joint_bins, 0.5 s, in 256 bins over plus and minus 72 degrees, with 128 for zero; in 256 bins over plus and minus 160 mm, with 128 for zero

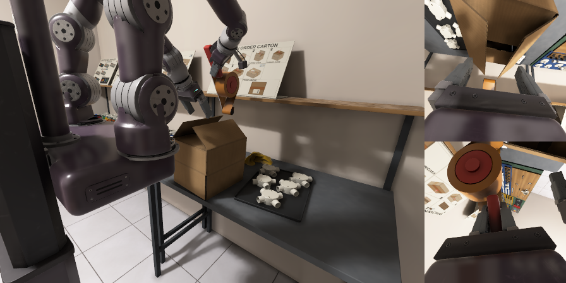R joints -3 0 18 99 -113 -46 39, 501 -18 487, 44 69 -57, -82 6 -57, 26. L joints -42 4 18 121 111 -22 -80, 406 -16 327, 57 -4 -82, 7 100 0, 94. Torso joints 790. Base. Camera -171 -558 456, 74 60 -30, 64 -77 2

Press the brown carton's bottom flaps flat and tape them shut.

128 128 128 128 128 128 128 45 129 128 152 117 98 131 160 255 128 128 128 128
